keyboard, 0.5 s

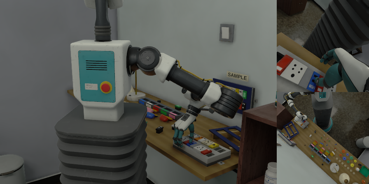R 216 622 1328, 4 100 2, -85 4 -53, 50, tips 16 12 125, 23 76 126, 6 78 126, -10 40 66, -21 39 59. Base. Camera 682, 0 27 96, 100 1 0

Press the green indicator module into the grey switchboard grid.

> d7 r31 w33 e7 x19 thumb 1 4 -1 index 0 -4 0 middle 0 -6 0
